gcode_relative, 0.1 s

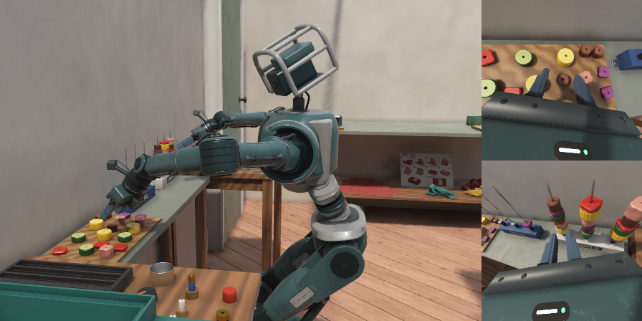R 528 -281 950, 79 36 -50, 41 -91 -1, 16. L 556 298 853, 66 -19 -73, -27 -96 1, 48. Base. Camera -26 1418 1264, 17 -96 -21, -99 -17 0

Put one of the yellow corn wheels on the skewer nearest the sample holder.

T2 G91 G1 X0.4 Y12.5 Z-2.9
